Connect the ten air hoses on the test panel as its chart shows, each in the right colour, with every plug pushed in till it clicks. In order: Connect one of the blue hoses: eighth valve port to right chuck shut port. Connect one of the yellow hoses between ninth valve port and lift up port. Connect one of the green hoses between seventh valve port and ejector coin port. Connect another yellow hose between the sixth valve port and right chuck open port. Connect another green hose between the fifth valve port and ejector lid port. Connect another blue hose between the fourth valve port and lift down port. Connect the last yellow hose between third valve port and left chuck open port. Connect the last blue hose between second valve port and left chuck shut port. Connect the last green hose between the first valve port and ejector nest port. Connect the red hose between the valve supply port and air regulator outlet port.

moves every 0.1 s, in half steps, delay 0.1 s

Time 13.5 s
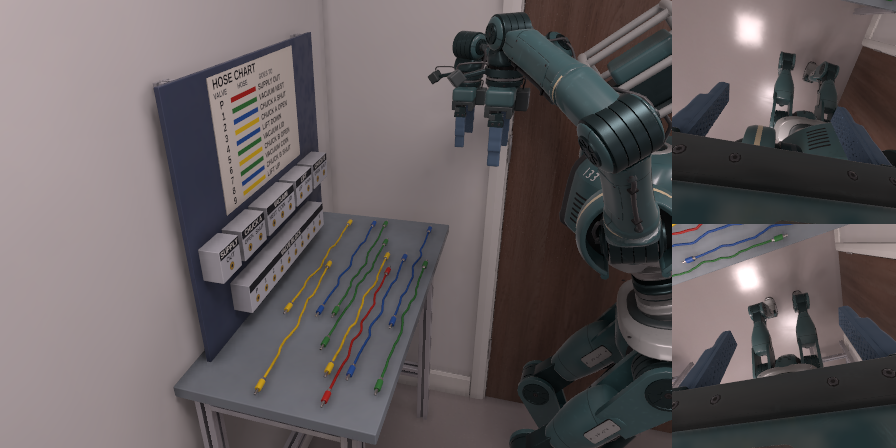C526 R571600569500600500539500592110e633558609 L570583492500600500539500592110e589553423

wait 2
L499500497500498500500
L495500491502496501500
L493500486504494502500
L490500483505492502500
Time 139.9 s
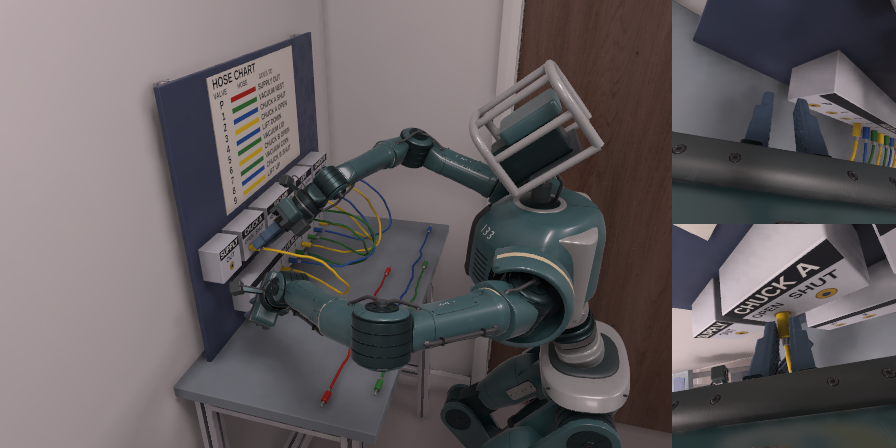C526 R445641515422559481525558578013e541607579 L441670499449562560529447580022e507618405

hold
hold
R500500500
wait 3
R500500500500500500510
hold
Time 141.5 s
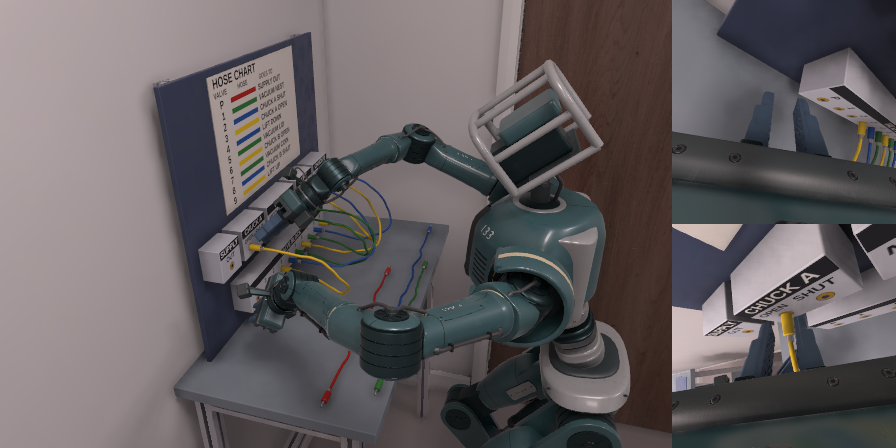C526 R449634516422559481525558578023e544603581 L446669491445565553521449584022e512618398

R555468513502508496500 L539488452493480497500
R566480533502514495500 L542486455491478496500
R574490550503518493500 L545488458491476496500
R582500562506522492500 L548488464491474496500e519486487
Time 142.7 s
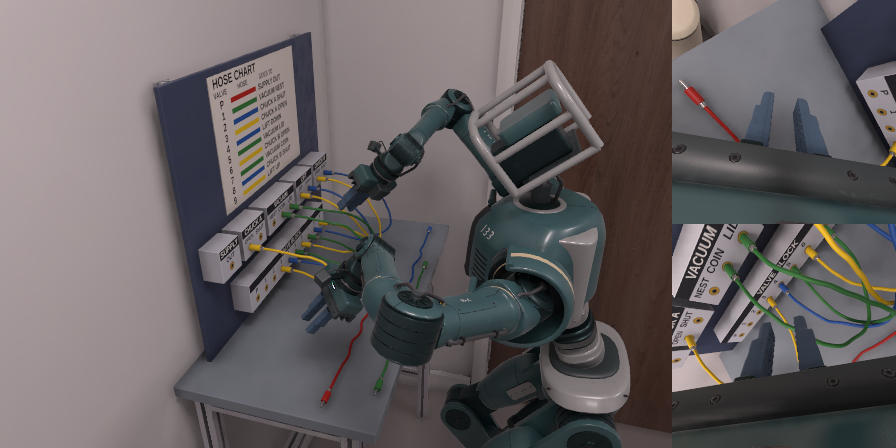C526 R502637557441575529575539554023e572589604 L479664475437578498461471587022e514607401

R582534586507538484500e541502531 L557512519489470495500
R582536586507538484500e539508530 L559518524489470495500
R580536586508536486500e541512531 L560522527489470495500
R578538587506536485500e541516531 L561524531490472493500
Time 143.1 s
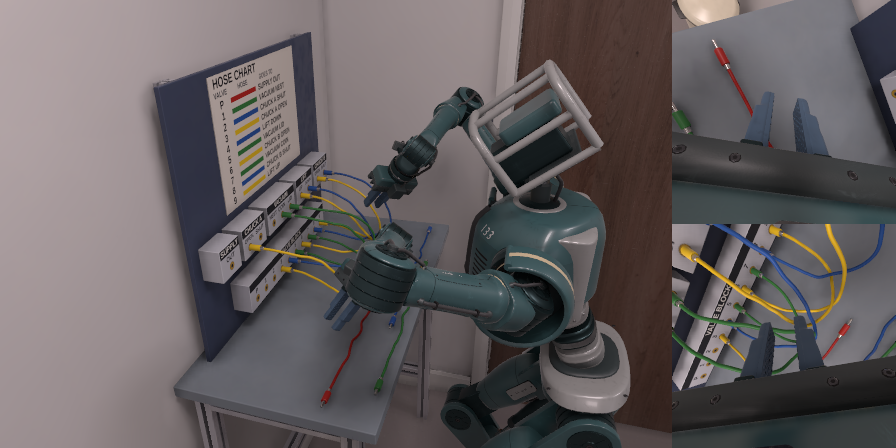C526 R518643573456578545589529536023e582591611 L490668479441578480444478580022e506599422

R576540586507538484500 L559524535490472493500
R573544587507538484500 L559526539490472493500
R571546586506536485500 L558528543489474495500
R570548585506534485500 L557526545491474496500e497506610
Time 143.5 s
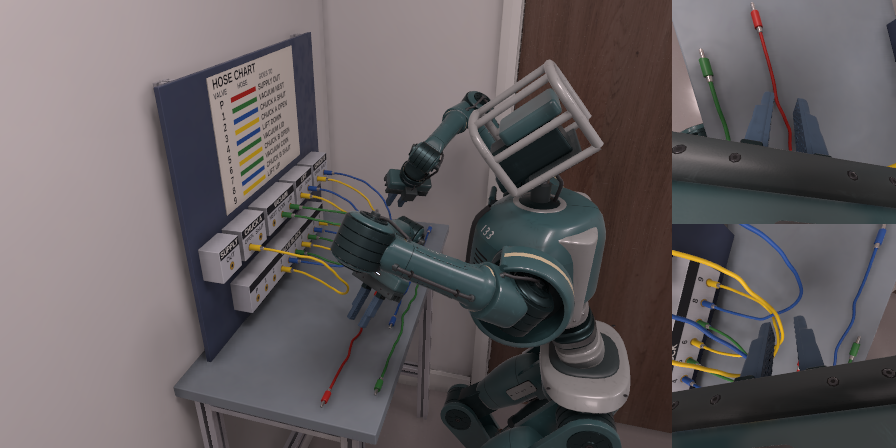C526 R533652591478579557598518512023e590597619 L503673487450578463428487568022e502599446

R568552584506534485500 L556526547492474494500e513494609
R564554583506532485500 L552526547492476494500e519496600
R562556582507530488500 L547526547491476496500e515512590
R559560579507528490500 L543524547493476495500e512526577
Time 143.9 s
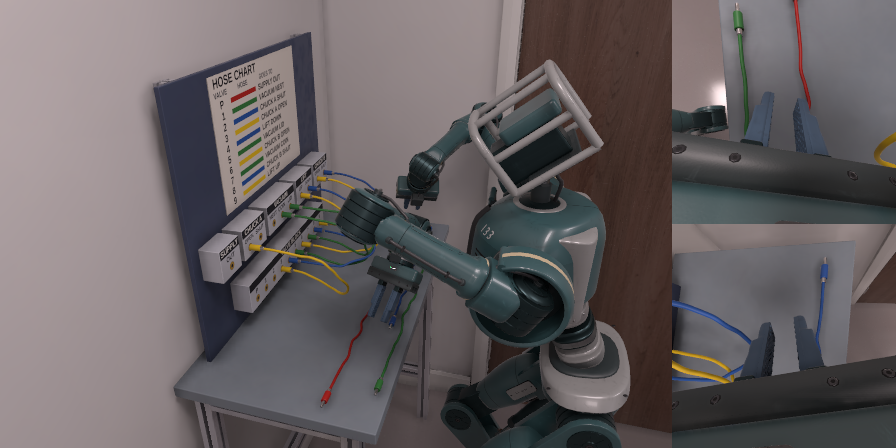C526 R548663608500577563599508490023e600607626 L514678497461576449416493554022e506599468

R558564576505526489500 L538522547493478495500
R555568574504522491500 L531522544493480497500
R549572572503518493500 L525522542493482497500
R535568565502514495500e542562510 L516518538495484498500
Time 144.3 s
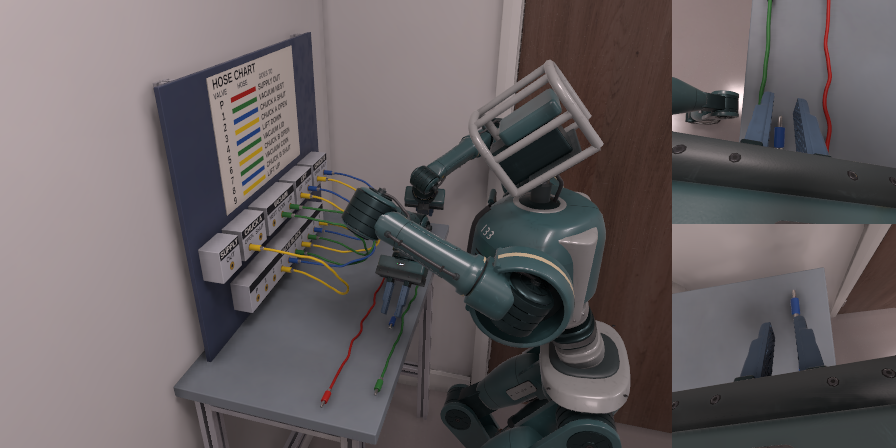C526 R561680626517575564596502472023e612621630 L521684507473574438408499539022e508606481

R518562558502512495500e524550506 L507514534495486498500
R506544540503510497500e509530504 L500510524497490497500
R501518518503504499500
hold
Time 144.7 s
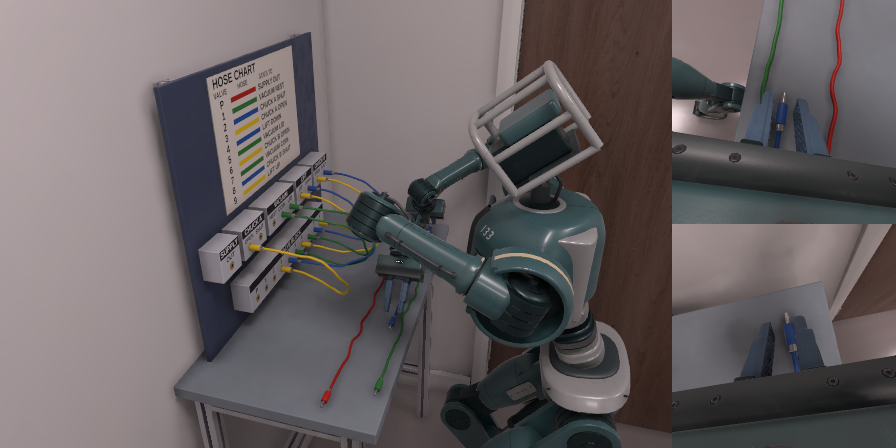C526 R563687633523573564594500467023e615628631 L522685512478573435406501534022e510610486

hold
R499504497 L499504502499500502497
R501516494 L501518507499496502500
R504530491500498500500 L501532512501494503500
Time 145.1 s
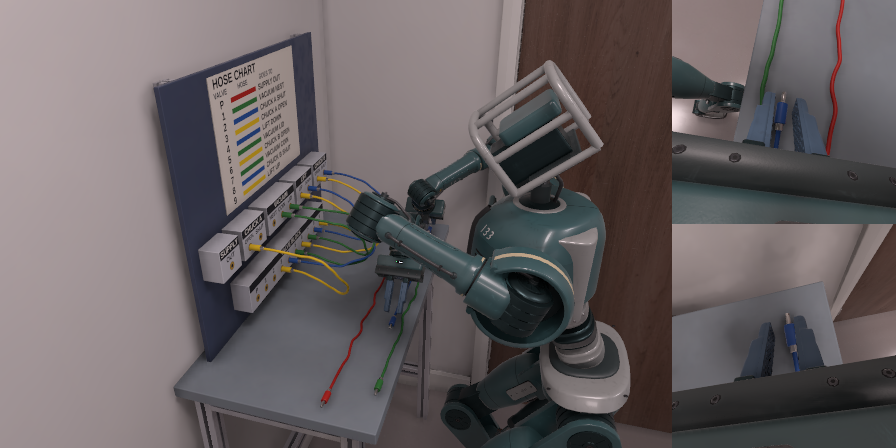C526 R563688632522573564594500467023e614628631 L522687512478573435405500533019e510611487

R503534493e497514503 L500536509
R501530498e495516502 L501532503
R500518500 L500520500
hold
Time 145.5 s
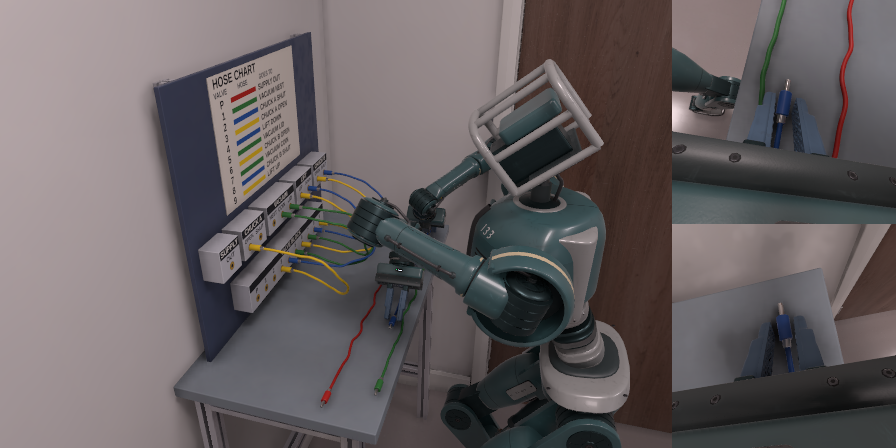C526 R563694631522573565595500468023e613630631 L522692513478573435405499531019e510615490

hold
R500502500498498499478 L500506500503500499481
hold
hold
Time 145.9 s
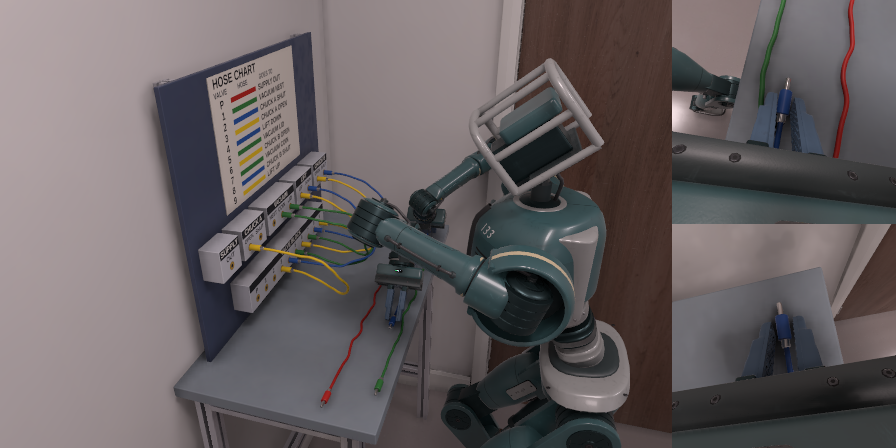C526 R564694631522573565595499468014e613631631 L522693513479573435405500531013e510615489

L500502500500500500500
hold
hold
R497480501 L498480499
R496456500 L496458500
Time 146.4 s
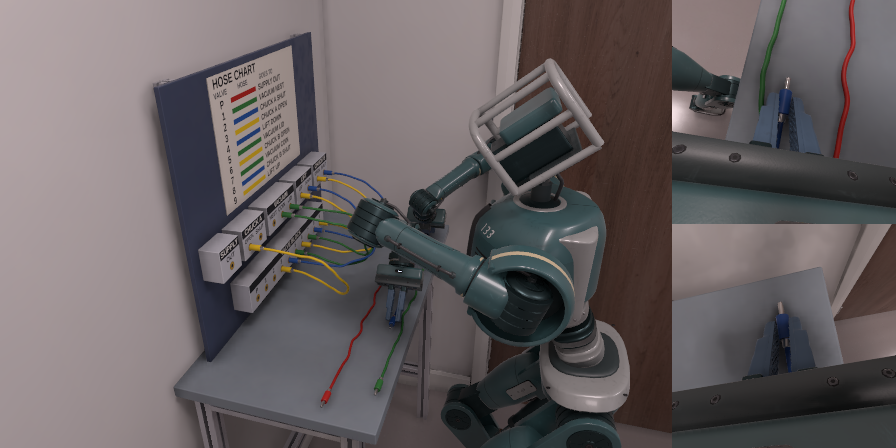C526 R563694631522573564595499469013e614630631 L522693513479573435405500531012e510614489

R496436500 L495436502
R494426499 L493426501
R491420485499496502500e502472496 L491428492504510502500e519432476
R489418467500492504500e493452495 L490438478507522505500e524418465
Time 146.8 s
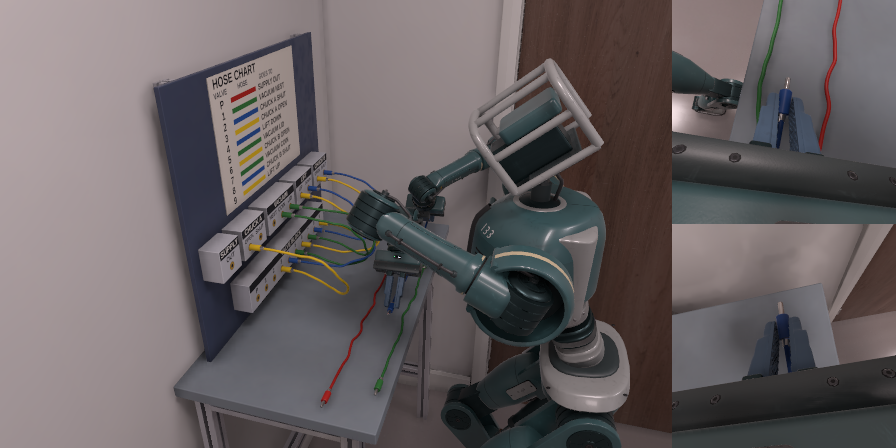C526 R562680631521574564595500469013e616627631 L521679513478574436405500532012e511604484

R483424453499488506500e482442492 L486450463508530506500e525416452
R474432445498484505500e474442491 L479460454511534505500e516426433
R466442439495480507500e465446489 L469472442513536506500e504448417
R458448431495478507500 L460480437513536506500
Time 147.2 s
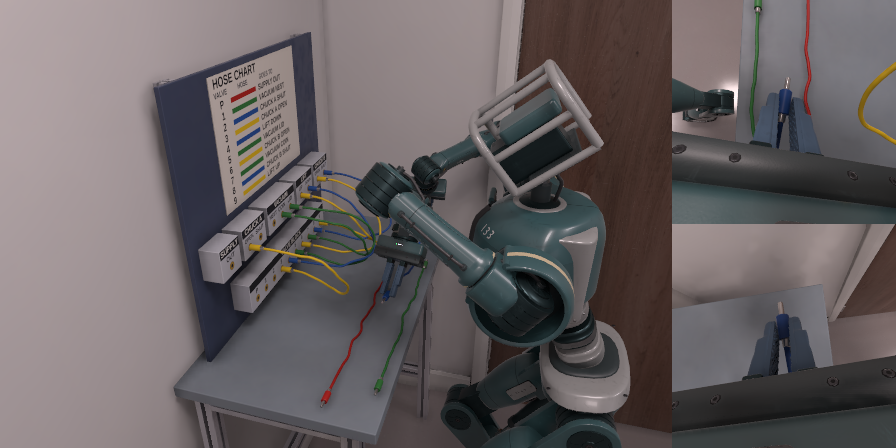C526 R557665621511575565598504479013e611615629 L517669505461577449415492552012e514588470

R453454429496476509500 L452488435513534506500
R450458425495474511500 L446492435512534507500
R449462423493474510500e455446474 L434492436512536507500e484510366
R443464420493472512500e461434463 L423492438512536507500
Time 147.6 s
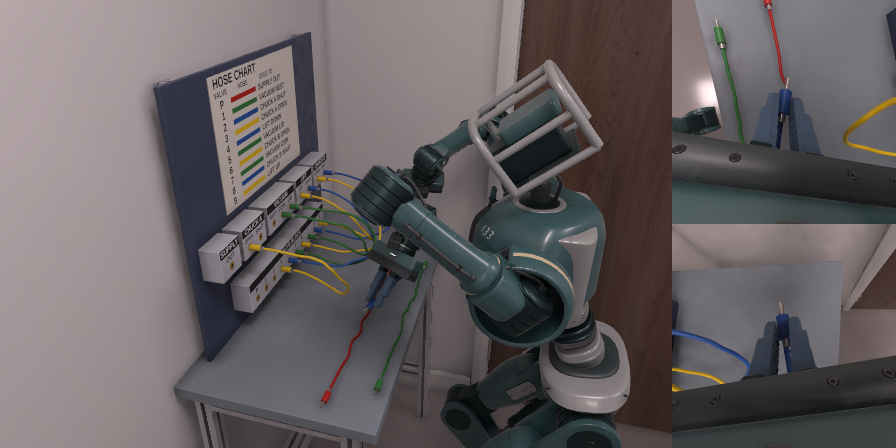C526 R547655605494578563599511497013e600604624 L506667491447578469432483572012e511586445

R441466421494470513500e464440462 L410492445512536507500
R442468422494470513500e464456467 L405490454512536507500
R442470424493468512500e466468472 L405492458512536507500
R443470427493468512500e471474476 L411496463512536507500e525586364
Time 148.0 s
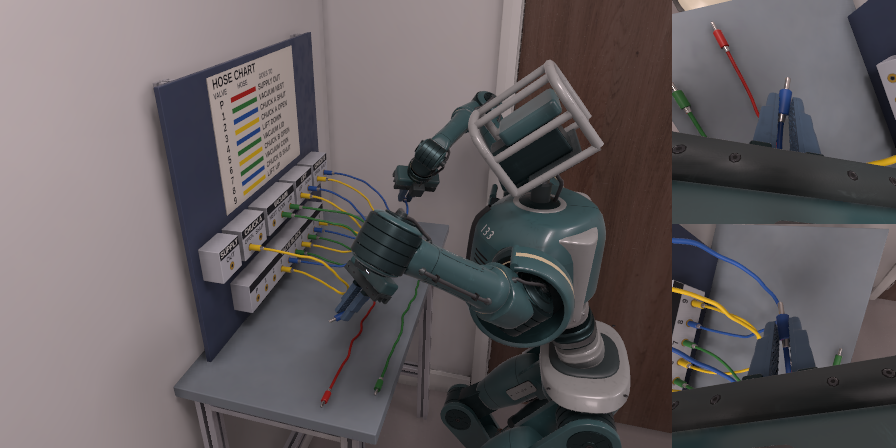C526 R533647586472579554596521520013e592593617 L484665479437577495458471586012e513596413

R441470430494468515500e474480480 L417498470513536506500e526598382
R439472434494466515500e475488482 L418504477513536506500e532590407
R439474440492466514500e474500489 L423508492512536507500e526576435
R439476445493468512500e474508495 L428512505512536507500e517560462
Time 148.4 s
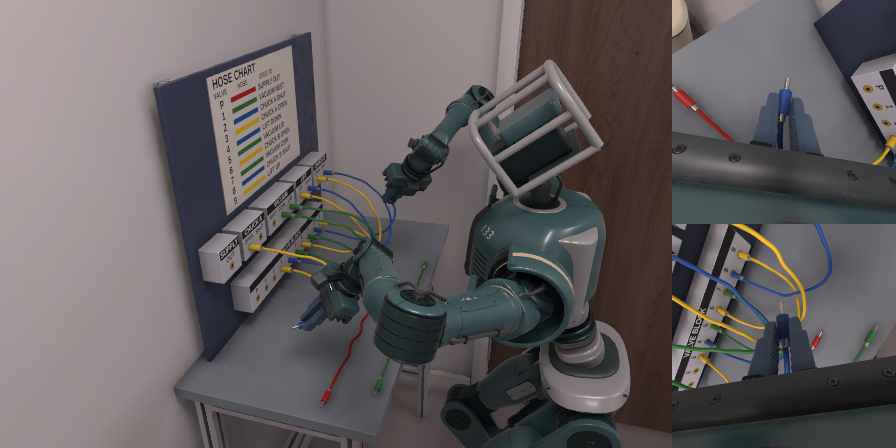C526 R521641574454578543587530539013e586590613 L469665475436575517480462590012e519614392

R436478448494468515500 L432516520512536507500
R435478449494466515500 L437518534512536507500
R435480454494468513500 L450520548513536506500
R434482456493468512500 L461520564513538506500
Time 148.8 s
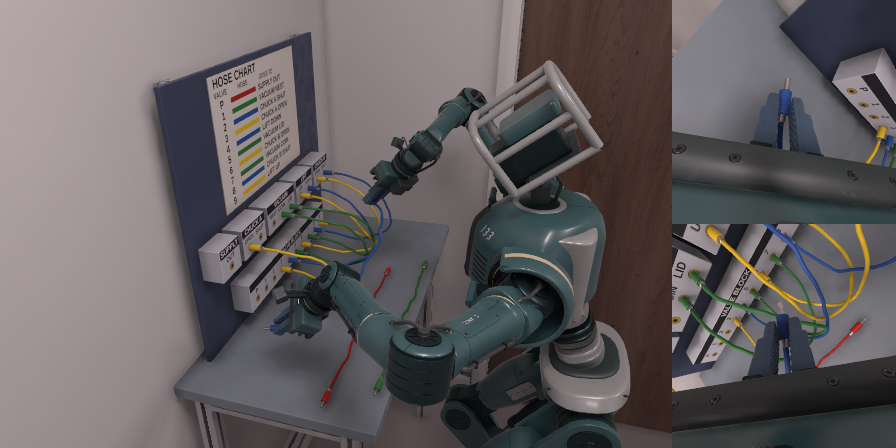C526 R506636561437574525571541558013e580592611 L454669482440568543509453588012e518620391

R435482458493470512500 L475518576513534506500
R434482460494470513500 L490516587511530505500e459492548
R435486463494472513500 L511510599508518501500
R437486464494474513500e477512497 L525506607
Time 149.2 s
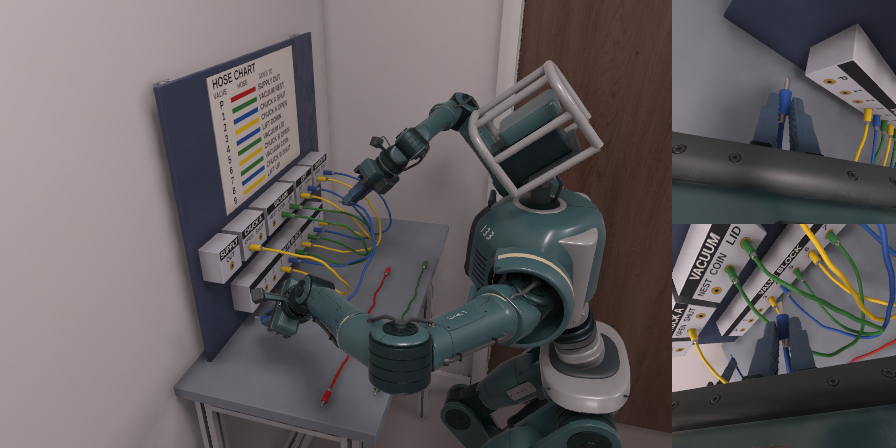C526 R492633552428569507553549569013e575595610 L452672499448562559528448580012e510620401

R440488467495474511500e478510495 L532504610
R444490469495476511500 L535502609
R446492474494480508500 L532502606
R451490476494482508500 L531502599
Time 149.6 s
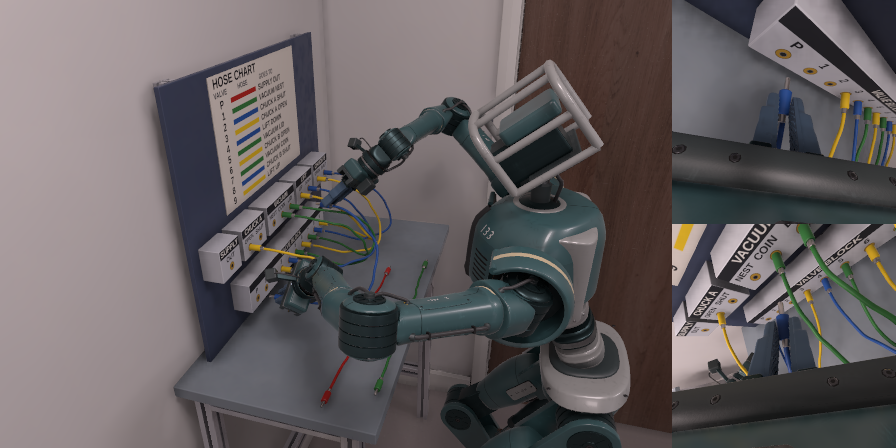C526 R481631546423564493538554575013e569598609 L458673519449562559528447580012e500619419

R459492480497484507500 L524502578502500501500
R468494484498488505500 L519502556
R481496489498492504500 L509500528e494496528
R493498495
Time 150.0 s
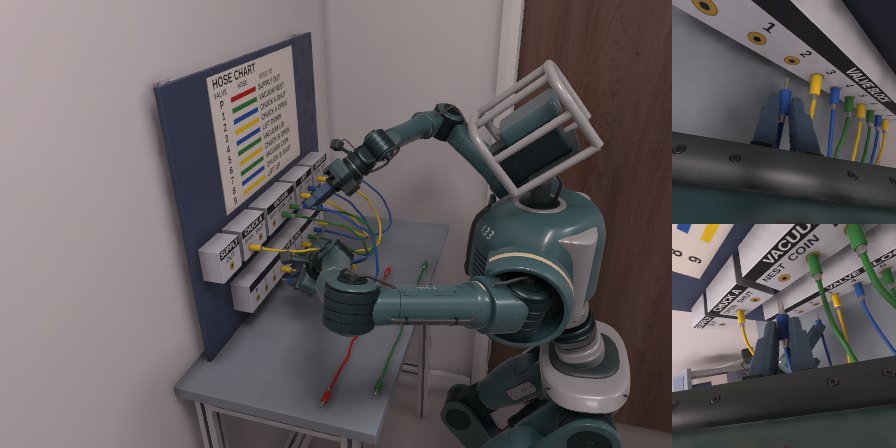C526 R473629542422560484528557577013e566600608 L463673534448562559528447580012e496620430

hold
hold
hold
hold
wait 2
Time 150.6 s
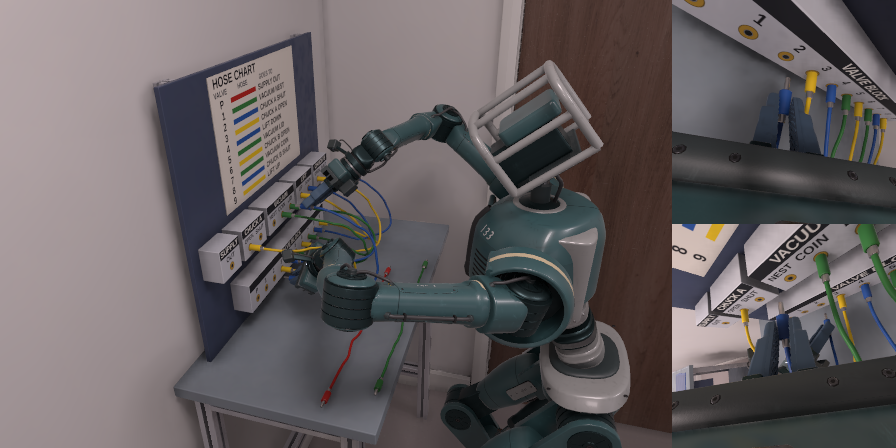C526 R473629542422560483527557577013e566600608 L463673535448562559529447580012e496620430

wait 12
L487502499
L477504498498498499500
L471504501499498497500
L473500506
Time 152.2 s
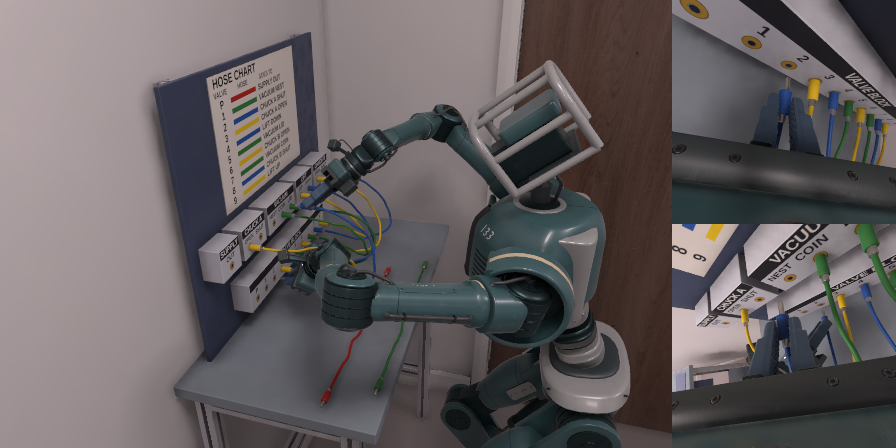C526 R473629542422560483527557577013e566600608 L459674535448562559528447580012e496620431

L474500508
L474500508
L473498508500498504500
L467496505501496507500
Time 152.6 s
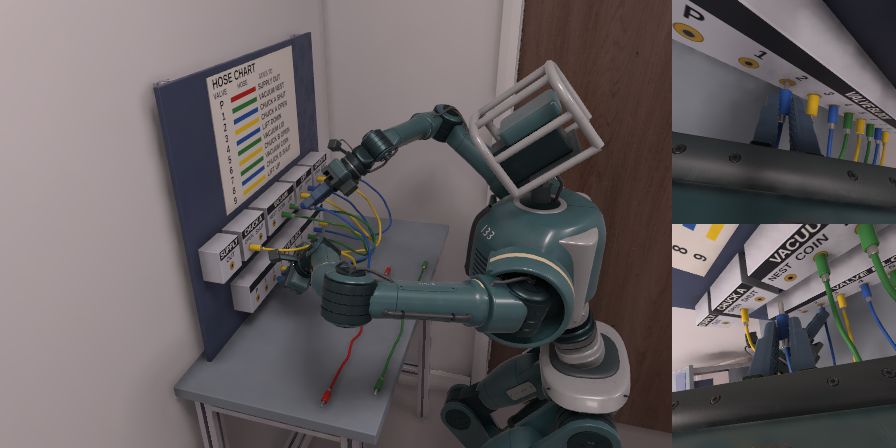C526 R473629542422560483527557577013e566600608 L455674536448563559528447580012e496620433

L466492503503494508500
L462492503503494508500
L468490499
L470492500
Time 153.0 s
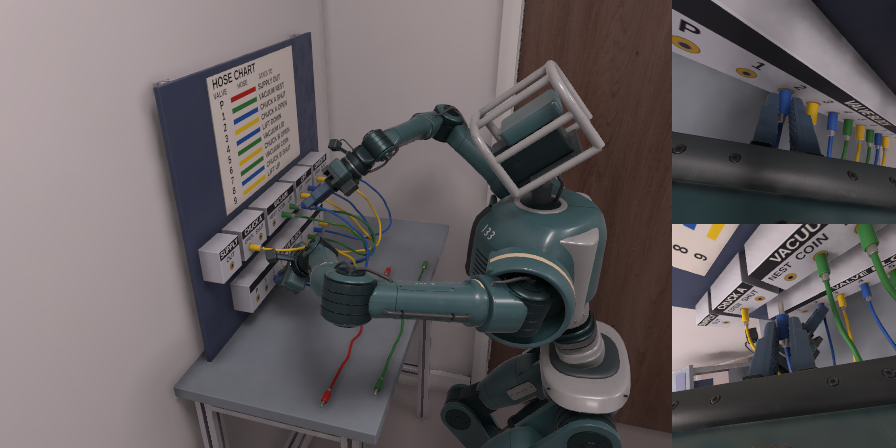C526 R473629542422560483527557577013e566600608 L453674537448562559528447580012e496621434

L482496501501498503500
L495498502500500500500
L497500503500500500500
hold
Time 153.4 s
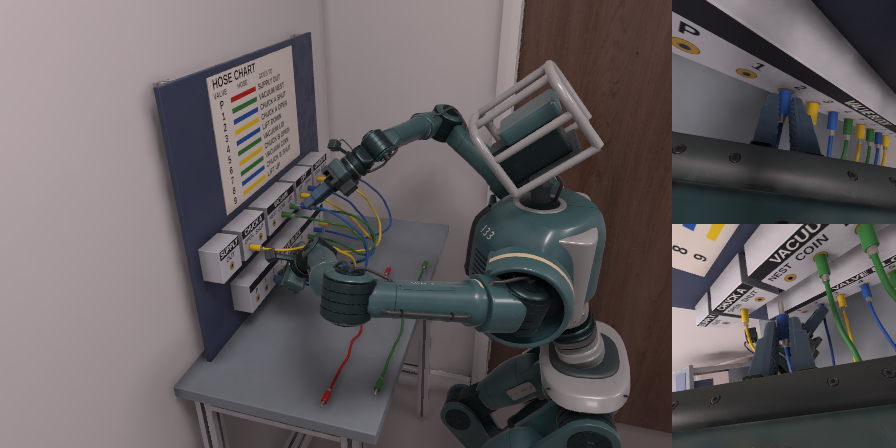C526 R473629542422560483527557577013e565600608 L453674537449563559528447580012e496620434

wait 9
L500500500500500500500
hold
hold
hold
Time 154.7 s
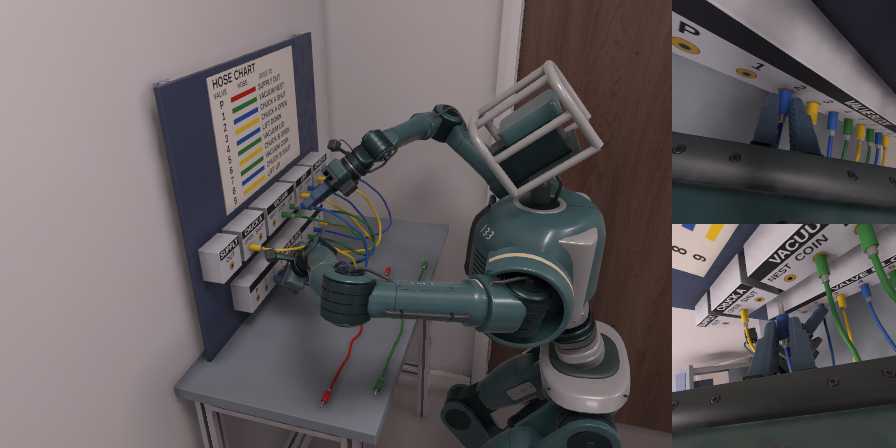C526 R473629542422560483527557577013e566600608 L453674537449563559528447580012e496620434

L499500502500500500510
hold
hold
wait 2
R496500489 L497490492
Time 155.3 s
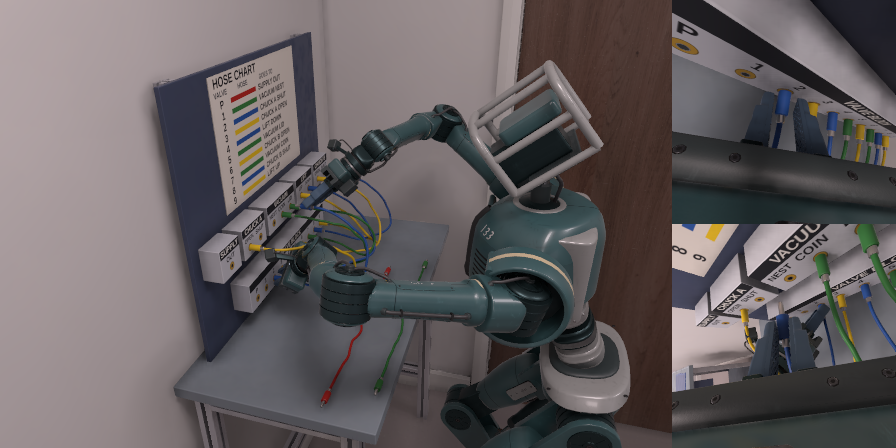C526 R473629542422560483527557577013e566600608 L453674537449562559528447580022e496620434

R491502476 L493476482
R486504463 L484482456
R483506460 L476500430
R481508459 L470512410
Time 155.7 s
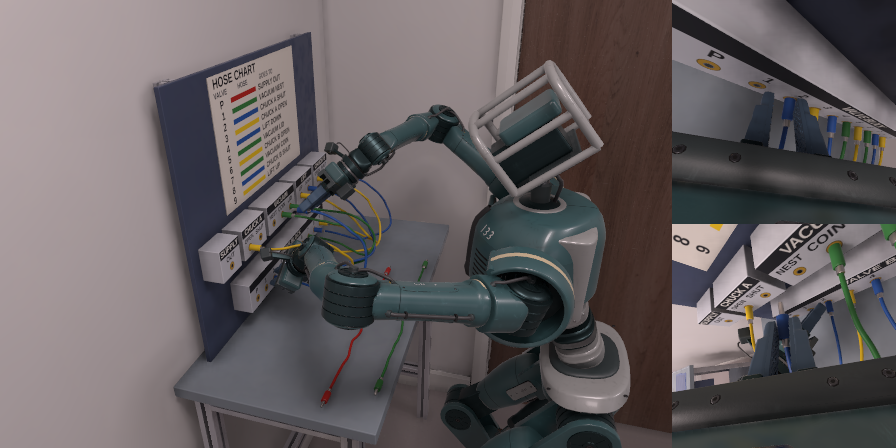C526 R470630536422560483527557577013e561599603 L450671528448562559528447580022e498619426

R481508459 L466508400e527500424
R479512458 L464506397
R476514461 L463504394
R473520466 L475506419
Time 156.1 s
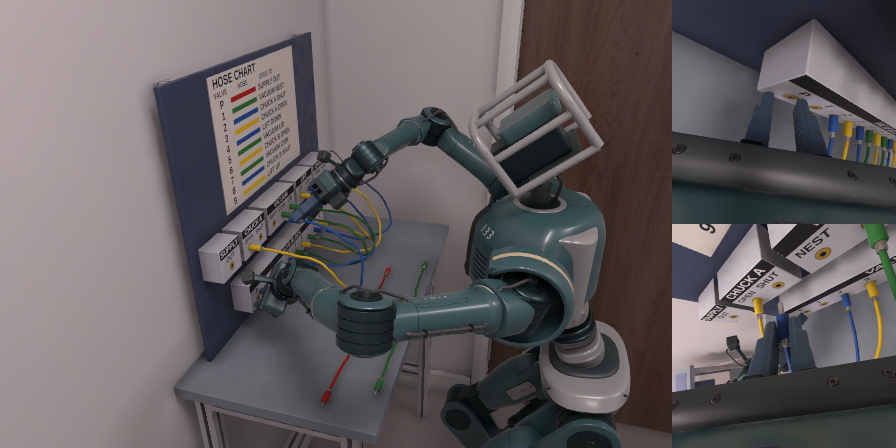C526 R465632527422560483527557577013e554600596 L442672506448562559528447580022e504620410

R473522471 L492502455
R471528481 L500500489
R469532486 L498500510
R477526492 L498500514
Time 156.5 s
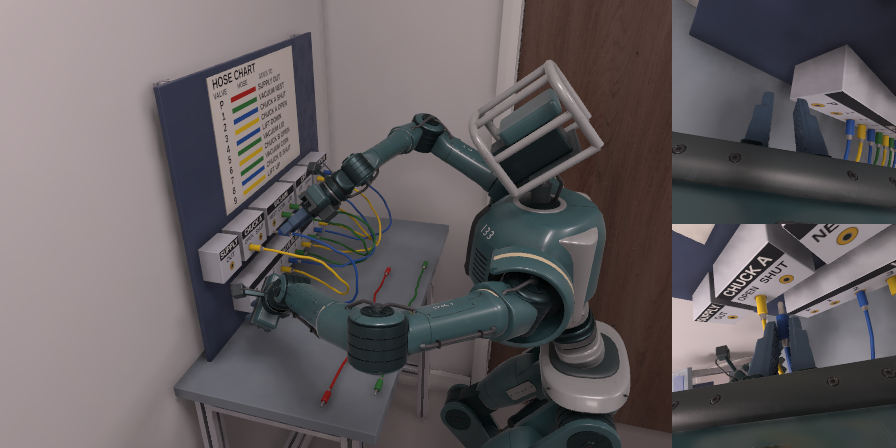C526 R459638522422560483527557577013e549603590 L441673502448562559528447580022e506620407

R490512498
hold
hold
hold
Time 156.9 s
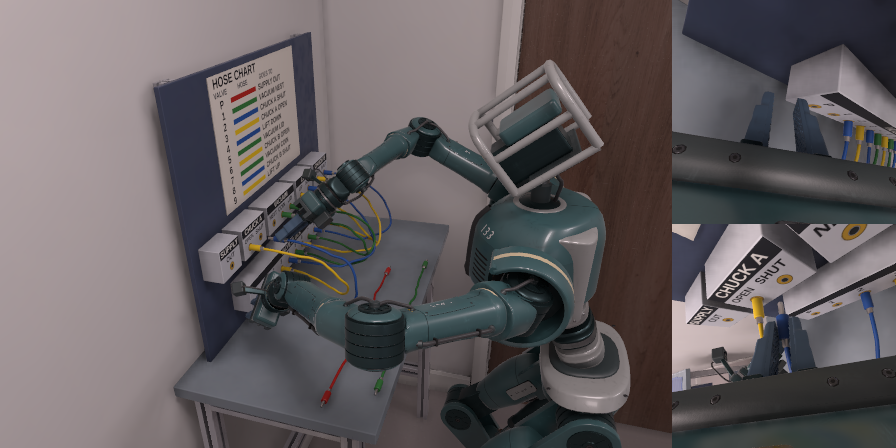C526 R458640522422560483527557577013e548604590 L441673502448562559528447580022e505620407

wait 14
R494502508
R488506517
R483506519498500499500
R481502513
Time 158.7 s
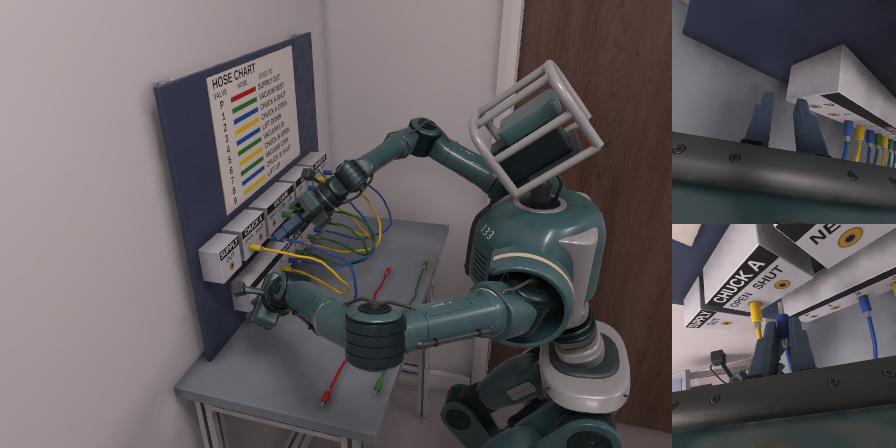C526 R456641524422560483527557577013e548605591 L441673502448562559528447580022e505620407

R478500510
R477500507
R479500508
R480498511501502503500
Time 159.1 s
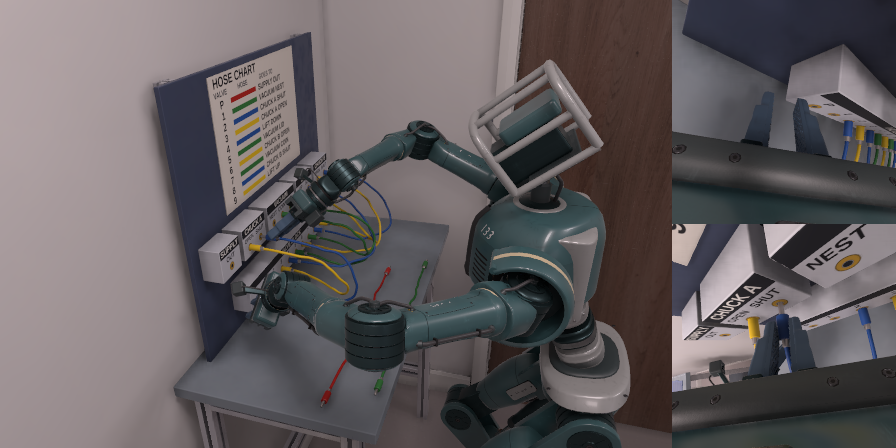C526 R452641526422560483527558577013e547606590 L441673502448562559528447580022e505620407

R475498517502504505500
R473496521502506505500
R472496525503508508500
R468496528
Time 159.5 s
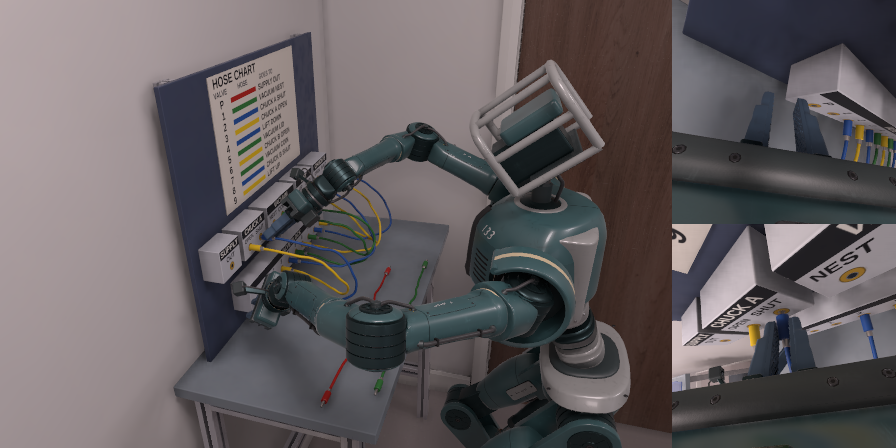C526 R450641527422560483527557577013e546607589 L441672502448562559528447580022e505620407

L497502501
R477496523
R485496513499504502500
R494498504499502497500e502494496
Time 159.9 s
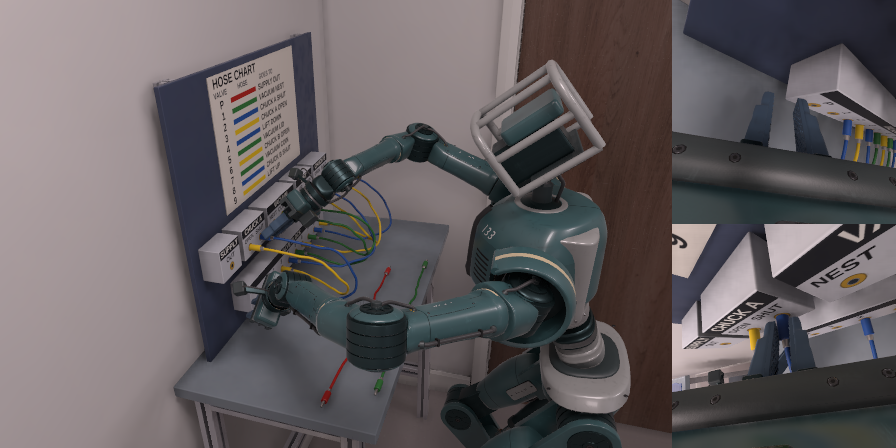C526 R449641527421559483527557577013e546607589 L441672502448562559528447580022e505620407

R497498501e502492495
R497500503500500500500e501496498
hold
hold
